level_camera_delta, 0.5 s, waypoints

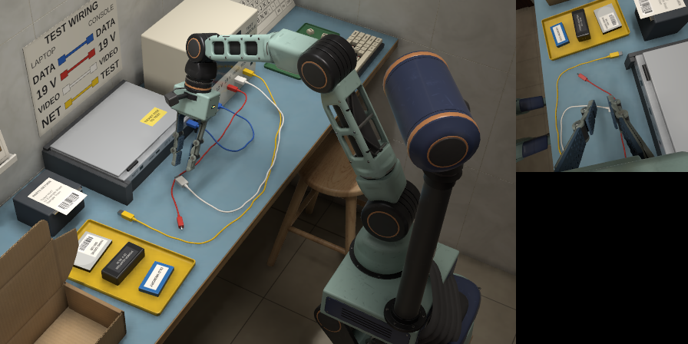R -129 1304 1460, -17 94 -31, -88 -1 47, 27. Base. Camera 1412, 2 68 74, 100 -4 0

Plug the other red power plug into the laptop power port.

R492517431500432499500 B500500500
